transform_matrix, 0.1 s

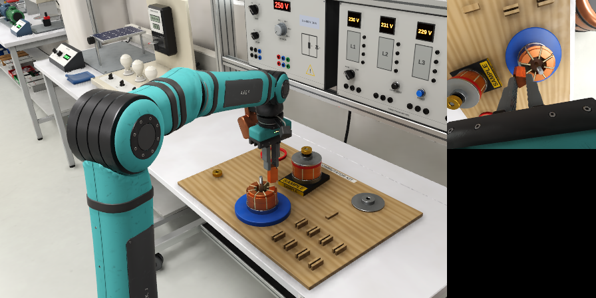R 579 347 147, -2 0 -100, -99 -16 2, 17. Camera 30 -612 796, 35 81 -47, 90 -44 -9
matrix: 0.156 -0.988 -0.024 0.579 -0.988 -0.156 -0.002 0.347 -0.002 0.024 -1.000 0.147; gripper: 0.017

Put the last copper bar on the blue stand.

matrix: 0.165 -0.986 -0.025 0.579 -0.986 -0.164 -0.003 0.348 -0.001 0.025 -1.000 0.142; gripper: 0.000
